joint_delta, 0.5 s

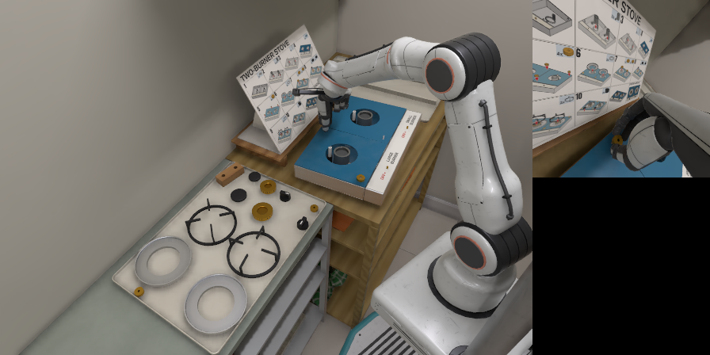R joints 8 25 99 -50 35 56, 715 -143 108, 0 0 -100, 75 -66 0, 15, tips 21 47 177, 34 84 178, 8 85 178, -15 60 80, -31 60 72. Torso joints 494. Base. Camera -77 595 942, 60 -36 -71, -58 -81 -8

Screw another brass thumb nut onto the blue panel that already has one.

R500506502492493514485t501513497i499493498m500494498r500500500l501499501 B500500500
